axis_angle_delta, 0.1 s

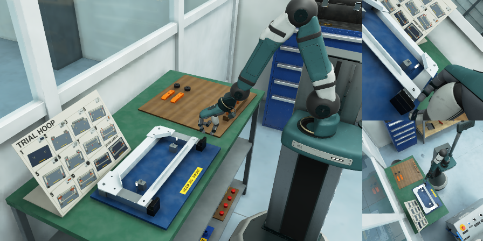R 173 -397 920, 0 0 -100, 23 -97 0, 10, tips 15 29 125, 15 64 125, 6 43 75. Base. Camera 1219 131 1746, -71 -45 -55, -54 84 1

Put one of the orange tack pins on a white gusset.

position: 0.0 0.0 0.0; rotation: -0.10 0.84 -0.53 0.1; gripper: 1.0; thumb: 0.0 0.0 0.0; index: 0.0 0.0 0.0; middle: 0.0 0.0 0.0
base: 0.4 0.0 -5.1
